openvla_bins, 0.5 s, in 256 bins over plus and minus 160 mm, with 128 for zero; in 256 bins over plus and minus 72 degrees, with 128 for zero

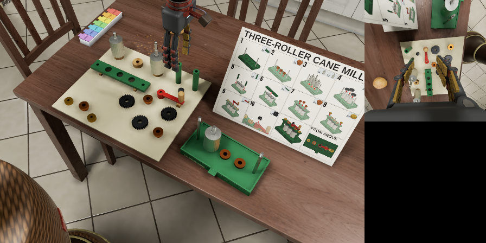R -10 -194 952, -1 58 82, -53 69 -50, 67. Camera 898, 1 -57 -82

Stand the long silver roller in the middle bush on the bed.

85 68 179 128 126 125 128
